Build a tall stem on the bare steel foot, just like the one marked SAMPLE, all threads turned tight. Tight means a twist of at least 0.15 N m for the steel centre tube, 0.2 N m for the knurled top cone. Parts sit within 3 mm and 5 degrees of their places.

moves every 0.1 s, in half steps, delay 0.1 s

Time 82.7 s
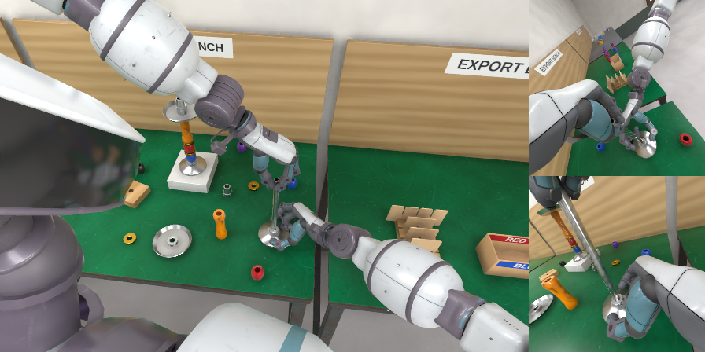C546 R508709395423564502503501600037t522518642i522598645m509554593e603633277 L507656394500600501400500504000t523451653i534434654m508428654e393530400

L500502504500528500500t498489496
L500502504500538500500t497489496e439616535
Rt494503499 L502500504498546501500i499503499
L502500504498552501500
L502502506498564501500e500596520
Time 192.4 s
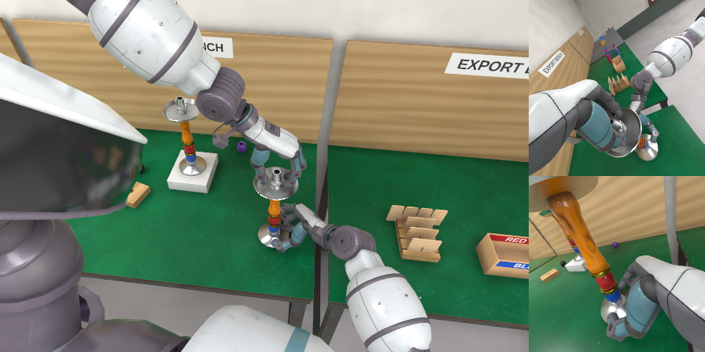C546 R509709394423564502503500600037t523519642i522598644m509554593e576673256 L508652393500600500400500496034t522469654i533416655m509415654e397521396

L501500506500484500500
L502500506500484500500
L503502503500486500500
L503502501500486500500
L501502502500484500500
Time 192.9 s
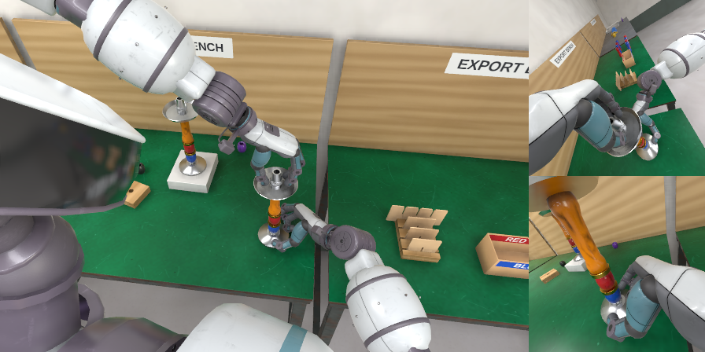C546 R509709394423564502503500600037t522518643i522597644m509554593e576673256 L508651393500600500402500481034t522469654i533416655m509415654e388532401

L499502503500484500500
Ri498500500 L501502502500480500500
L503504501500456500500e496536515
L503502503500430500500
L503500503500416500500e538534517
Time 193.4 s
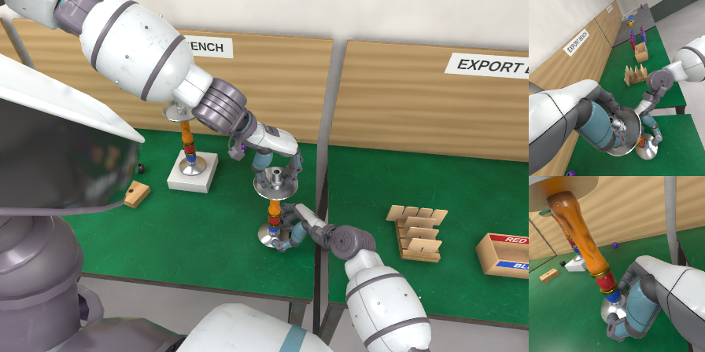C546 R509709394423564502503500600037t522518643i522598644m509554593e576672256 L508651393500600500411500454034t522469654i533416655m509415654e387541404

L503504501500412500500
L505502502500408500500e590510507
L505502502501404502500e608502504
L505502502501400502500e617502498
L503508501500396504500e616514496
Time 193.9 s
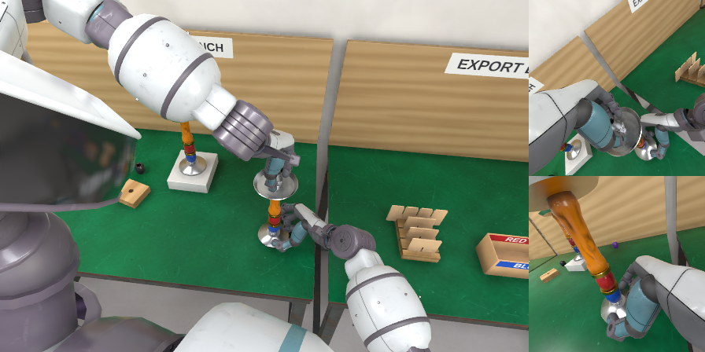C546 R509709394423564502503500600037t523518643i522598644m509554593e575672256 L508651394502600499468500405034t522469654i533416655m509415654e402544406

Rt496501499 L503502501500394504500e608520493
L502502504500394504500e595526492
L502502504499394503500
L501504502499400503500e563536495
Ri498499500 L503504501500436504500
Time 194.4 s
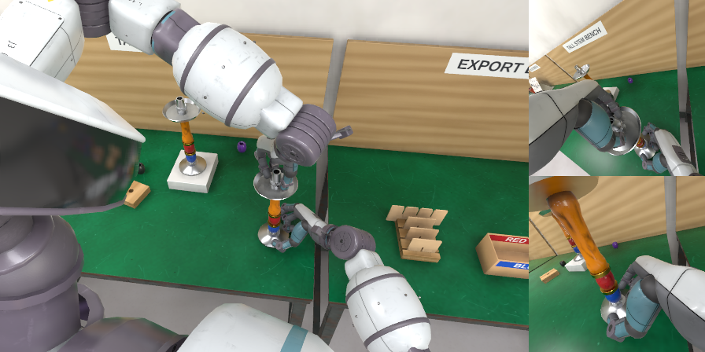C546 R509709394423564502503500600038t522518642i522598644m509554593e576673255 L508651394502600500568499427034t522469654i533416655m509415654e429553405

hold
Rt496502500
hold
Lt500497500i500502500m500502500
L501502502t500494500i500505500m500505500
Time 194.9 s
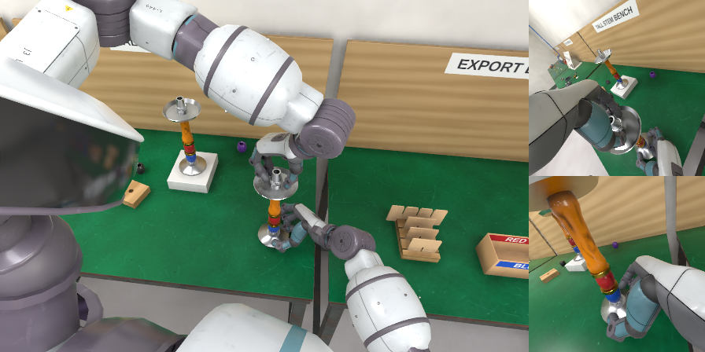C546 R509709394423564502503500600037t522518642i522598644m509554593e576672256 L508651394500600500580500441034t522469654i533416655m509415654e431554405

Li500505500
L499502503500502500500t500495500i500506500m500505500
Ri498498501 Lt500495500i500503500m500499500
Lt500497499m500501499
Rt496501500 L501502502500502500500t500493498i500503499m500503499
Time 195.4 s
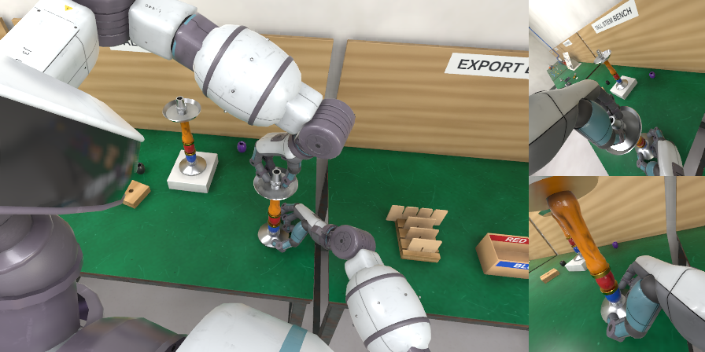C546 R509709394423564502503500600037t522518642i522598644m509554593e576672256 L508651394500600501580500440024t522464654i534421655m509419655e431553405

L501502502500504500500t500492497i500504498m500505498
L499502503498506501500m500504499
L499502503498510501500t500491498i499505499m500505499
L501500502500520500500i499504499
L500500500500554500500t500490498i499505499e474476500
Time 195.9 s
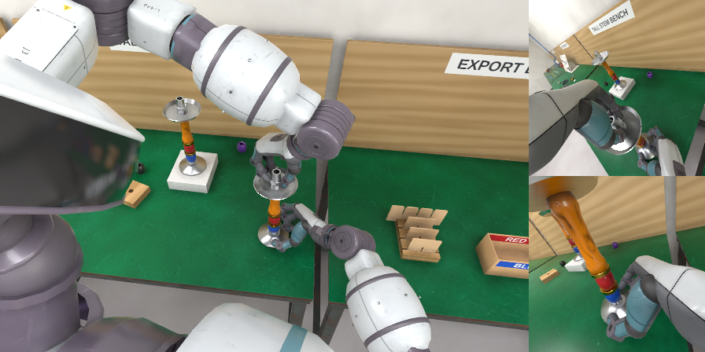C546 R509709394423564502503500600037t523518642i522598644m509554593e576673256 L508651394500600500575500434022t522463653i534422655m509420654e430553405

L500502500500588500500
L500502500499604498500t500489497m500505498e426464506
L498502501499606498500t500488497
Rt496502500 L498500501501606497500i499506499e400480506
L498500501501604497500
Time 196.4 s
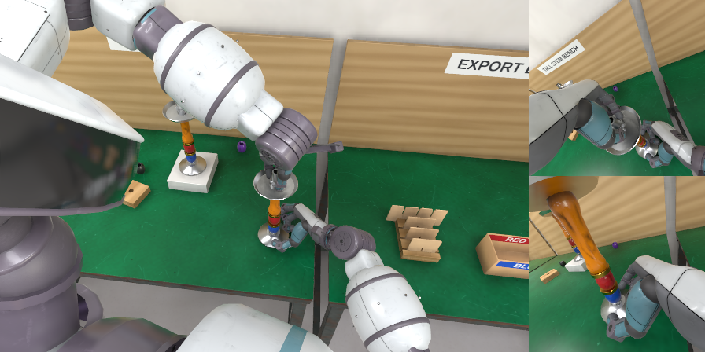C546 R509709394423564502503500600037t523518642i522598644m509554593e576673256 L508652393499600500512500401021t522463653i534422655m509420654e417546406

L498500501499600498500e392496501
Ri498499500 L498500501499596498500e398496496
L498500501499592498500
L498500501499588498500e422492490
L499500503497582499500e450470485
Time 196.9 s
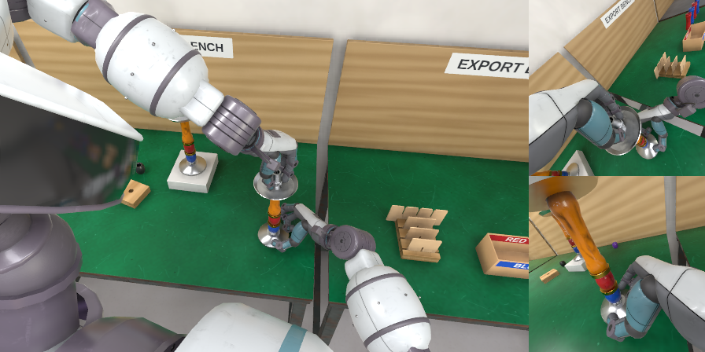C546 R509709394423564502503500600037t523518643i522598644m509554593e576673256 L507652393499600501424500435021t522462653i534422655m509420654e388543405

L501502502497576499500e482446479
L501500502497560499500
L502500504497538499500
Rt495502500i498500501 L501500502497524499500
L501500502497520499500
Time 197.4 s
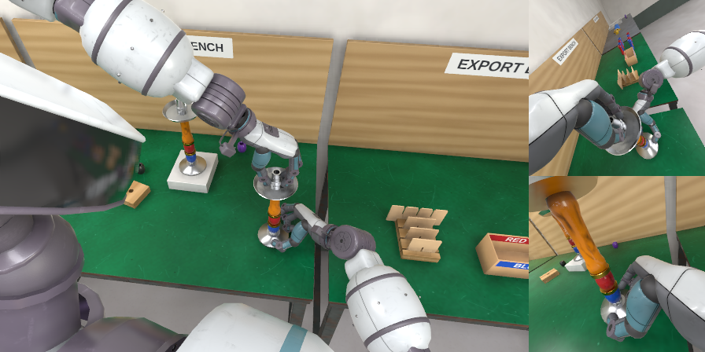C546 R509709394423564502503500600037t523518643i523598644m509554593e576673256 L507652393500600500401500484021t522462653i534422655m509420654e389530400

L503500501500520500500
L502500504500520500500e536464482
Rt495502499i498500500 L503500503500520500500
L503500503500520500500
L502502504500528500500
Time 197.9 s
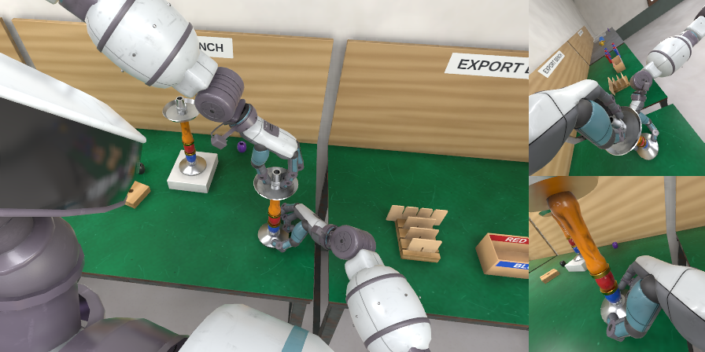C546 R509709394423564502503500600037t523518643i522598644m509554593e576673256 L507652393500600500400500503021t522463653i534423655m509420654e392527399

L500502504500538500500
L500500504498544501500e446620536
L500502504498546501500
L502502504500556500500
L500502504500568500500e507594521
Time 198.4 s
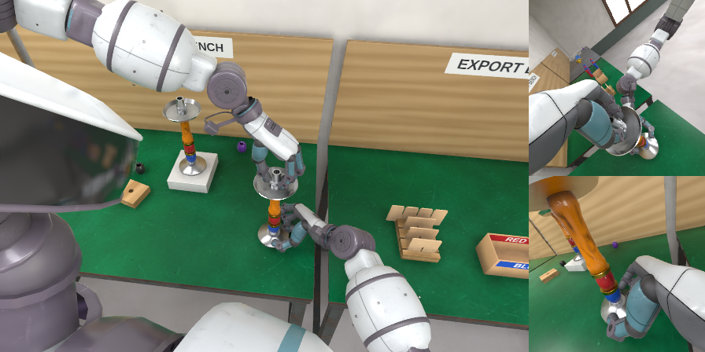C546 R509709394423564502503500600037t523518642i522598644m509554593e576672256 L507652393500600500408500540021t522463653i534423655m509420654e380557408

L500502504499580503500
L502502504499590503500e564560516
L502502504501598502500
L502502504501604502500e600530509
Ri498500501 L502504504502606504500e613514504
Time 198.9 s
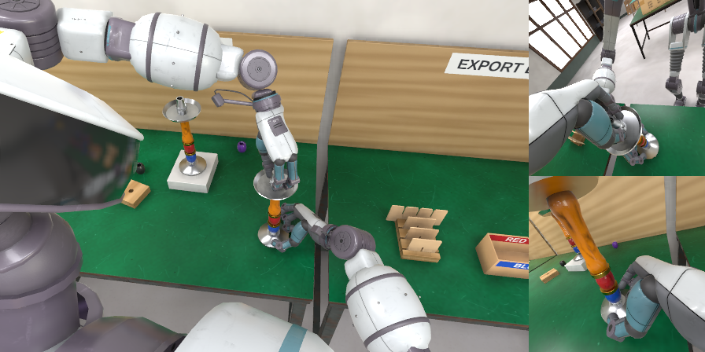C546 R509709394423564502503500600038t523518642i522598644m509554593e576672256 L507651394501600500456500590021t522463653i534423655m509420654e391571411

L502502504502606506500
L502502504502606506500e608500493
Rt495502500 L501504502502608506500e599492488
L503502501504608505500e590488486
L503502501503608503500e575468483
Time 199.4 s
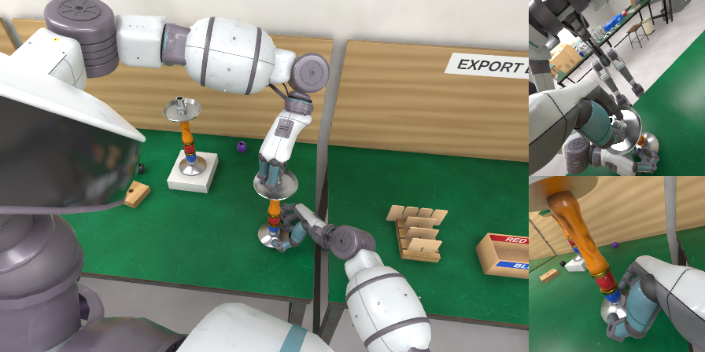C546 R509709394423564502503500600038t522518642i522598644m509554593e576672256 L508651394502600499559500581021t522463653i534423655m509421654e422572410

L501502502503606503500e565464483
L501502502503606503500e546464485
L501502502503584503500
L501502502503542503500
hold
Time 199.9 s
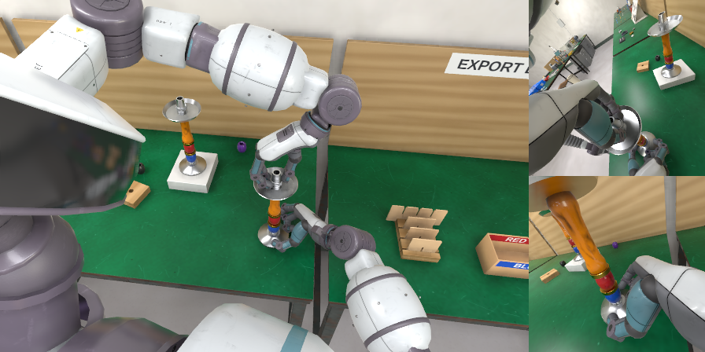C546 R509709394423564502503500600037t522518643i522598644m509554593e576673256 L508652394501600498599499511021t523463653i534423655m509421654e431565407

hold
Lt499491498i499504499m500504499
L499502503503498501500t500497499i500501499m500501499
L499502503503492501500t500501500i500499500m500499500
L500502504502480499500
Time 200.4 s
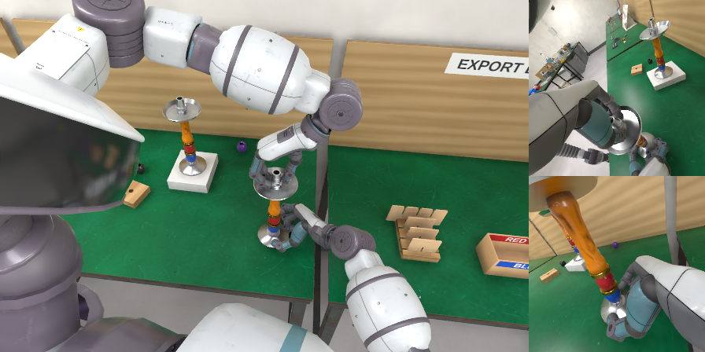C546 R509709394423564502503500600038t522518643i522598644m509554593e576673256 L508652393500600500600500509023t523464654i534422655m509420654e432565407

L498502505502444499500t500501500i500499500m500499500e485516506
L498502505500408500500i500499500m500499500e472520510
L498502505498392501500t500502500i500497500m500497500
L498502505498390501500t500505500i499493500m500495500e439522515
L496502506499390498500t499505499m500496500e419512515
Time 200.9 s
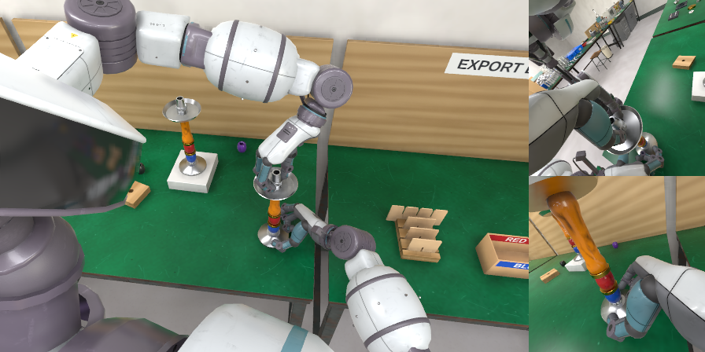C546 R509709394423564502503500600037t523518643i522598644m509554593e576673256 L508652393500600500572500569028t523466654i534419655m509418654e426569409

L496500506499390498500t499503499i500497499m500499500e408506513
L497502503497388499500t499500500e395504510
L497502503497388499500i500501500e389498506
L497502503498390496500e383492500
L498502501498394496500t500499500e388478494
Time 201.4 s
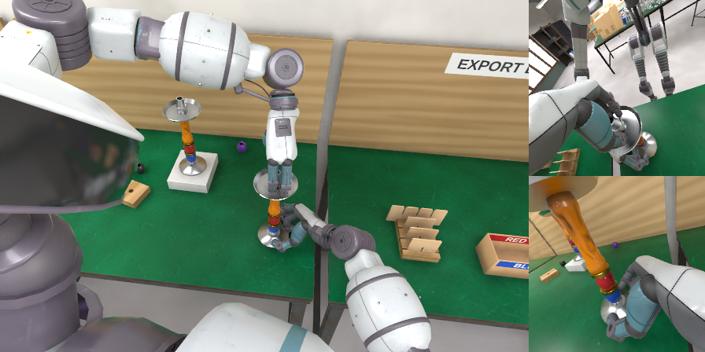C546 R509709394423564502503500600038t523518643i522598644m509554593e576672256 L507652394498600501478499598034t522470653i534415655m509416654e403569412

Rt495503499 L498498501498398496500e403460487
L499500503498402496500e425440482
L500500500498416496500
L500498500500428496500e477412477
L501502502501442497500
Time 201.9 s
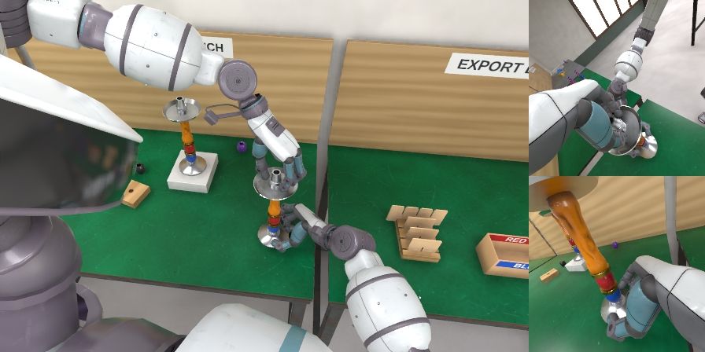C546 R509709394423564502503500600037t522519642i522598644m509554593e576673255 L507652393499600500408499540033t522469653i533415655m509416654e382551407

L503500501499462498500
L502502499499480498500
L499502503500486500500e516456487
L500502504502488499500
L503500501502488499500
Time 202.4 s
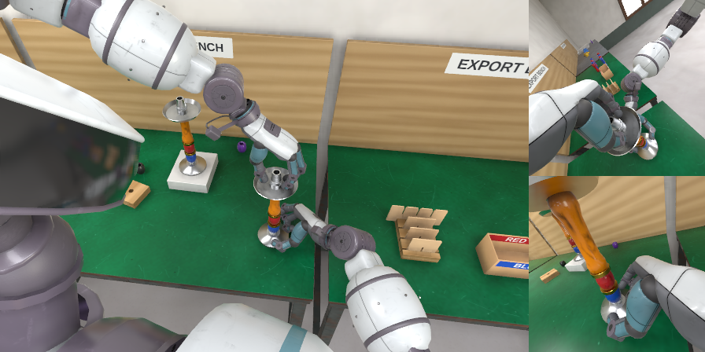C546 R509709394423564502503500600037t522519642i522598644m509554593e576673255 L507652393500600500402500519033t522469653i533415655m509416654e385539404

L502504499500488500500
L503500503500488500500
Rt496502499 L502502504500488500500
L501502502500488500500
L501502502500488500500e552442469
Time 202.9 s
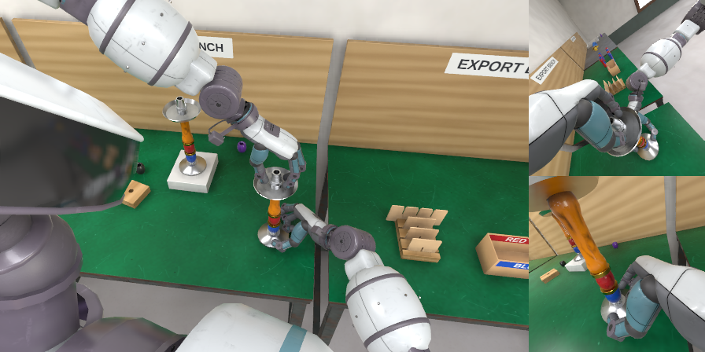C546 R509709394423564502503500600037t522519642i522598644m509554593e576672255 L507652393500600500400500506033t522469653i533415655m509416654e395523397

Rt496501500 L501500502499488503500e545452472
L499502503499488503500e522474484
L499502503500486500500e505496496
L501504502500482500500e462540523
Ri499499500 L503502501500472500500e425580543
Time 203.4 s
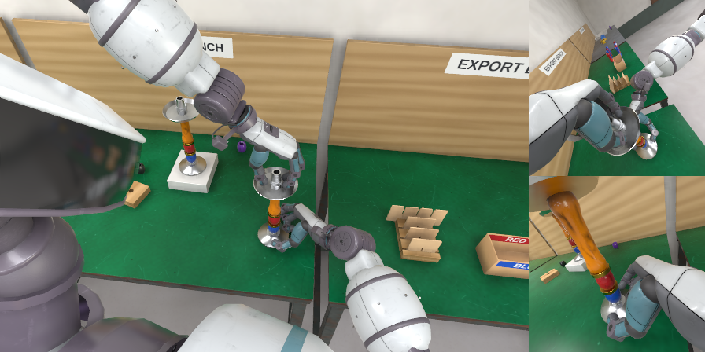C546 R509709394423564502503500600037t522519642i522598644m509554593e576673255 L507652393500600500400500495033t522469653i533415655m509416654e401517394

L500502504500464500500
L501498506499462498500
L503500503499462498500
L503502501500448500500e489552520
L503502501500428500500e519546518
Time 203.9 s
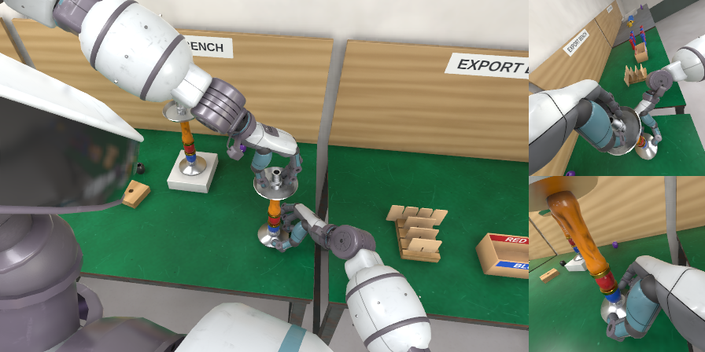C546 R509709394423564502503500600037t523518642i523598644m509554593e576672256 L507652393500600499410499456033t522469653i533415655m509416654e386539404

L503502503500414500500e546528515
Ri498499501 L504504500500410500500
Rt495501500 L504504500501406502500e598506506
L505502502501400502500
L504504500501396502500e621508498
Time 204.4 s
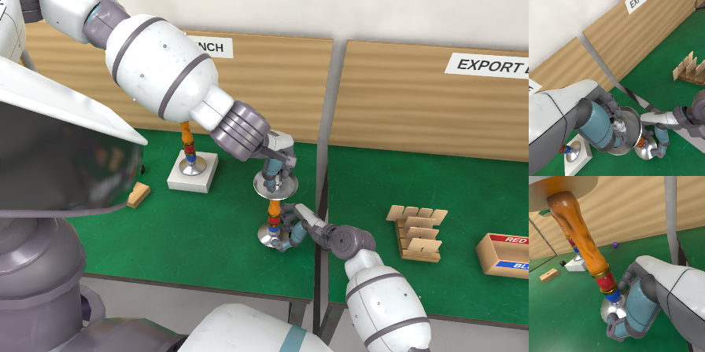C546 R509709394423564502503500600038t523518643i522598644m509554593e576673256 L508651394502600499475500403033t522469653i533415655m509416654e404544406

L502508499500394504500e619512493
L503504501500424504500
L502506499500466504500
hold
hold
